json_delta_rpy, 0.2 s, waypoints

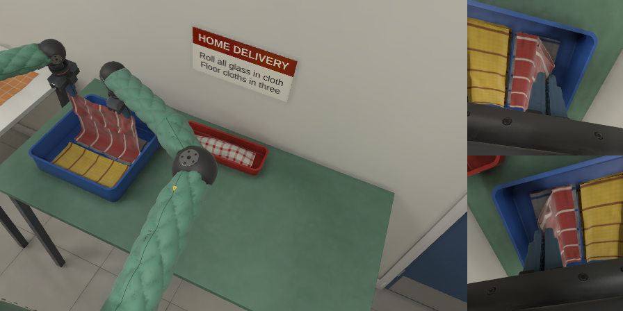R 864 282 1096, 14 1 -99, -99 -7 -14, 2. L 845 527 1095, 14 1 -99, 99 7 14, 2. Camera 115 -472 2140, 58 24 -78, 47 -88 8

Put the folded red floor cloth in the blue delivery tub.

{"right": {"position": {"x": 13.8, "y": 1.5, "z": -15.3}, "rotation": {"roll": 0.0, "pitch": -1.3, "yaw": 0.0}, "grip": 0.03}, "left": {"position": {"x": 14.2, "y": 0.3, "z": -15.3}, "rotation": {"roll": 0.1, "pitch": -0.9, "yaw": -0.1}, "grip": 0.03}}
